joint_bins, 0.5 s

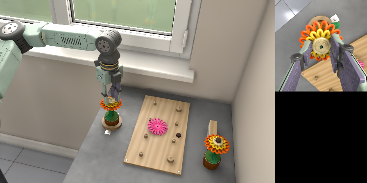R joints -91 104 78 110 73 96 -152, 601 247 144, 0 0 -100, 77 64 1, 32. Torso joints 567. Base. Camera 664 -531 822, 4 77 -64, 100 -2 4

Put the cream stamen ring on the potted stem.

128 128 128 128 128 128 128 91 128 128 128 128
